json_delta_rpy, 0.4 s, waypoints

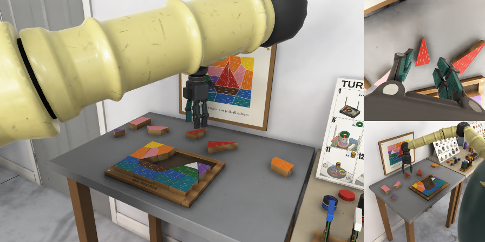R 851 -184 73, 0 1 -100, -60 -80 -1, 57. Base. Camera 0 -597 455, 81 45 -38, 48 -87 -1

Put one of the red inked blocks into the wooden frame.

{"arm": {"position": {"x": 1.0, "y": -1.7, "z": -35.8}, "rotation": {"roll": 0.0, "pitch": 0.0, "yaw": 0.5}}, "base": {"forward": 0.1, "left": 0.0, "turn_left": 0.0}}
